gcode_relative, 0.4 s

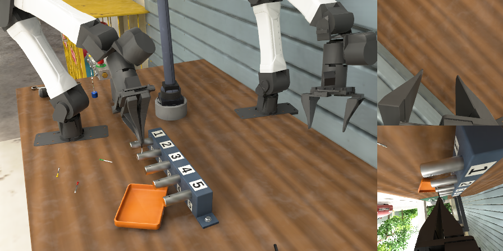R 276 -130 892, 75 16 -64, -21 98 0, 1. L 344 305 901, 34 -9 -94, -73 -65 -20, 75. Camera 944 -196 1308, -84 22 -50, 26 97 0

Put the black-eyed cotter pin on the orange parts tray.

T1 G91 G1 X0.1 Y0.5 Z23.0 A0.4 B-0.3 C0.0 S0.0
